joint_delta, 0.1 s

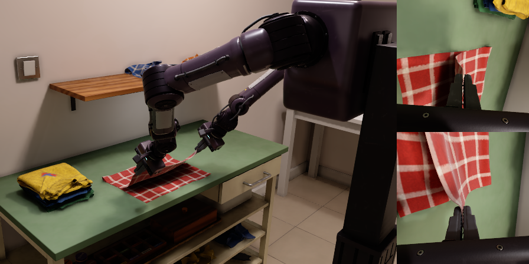R joints 70 25 -121 67 -15 -31 36, 652 -162 879, 66 0 -75, 75 0 66, 2. L joints 64 27 -110 67 -15 -33 27, 651 158 878, 66 0 -75, 75 1 66, 2. Torso joints 899. Base. Camera -379 989 1492, 63 -70 -33, -73 -68 4

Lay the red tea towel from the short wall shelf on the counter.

R476500489500528491491498 L477498488497528497492499 B500500500
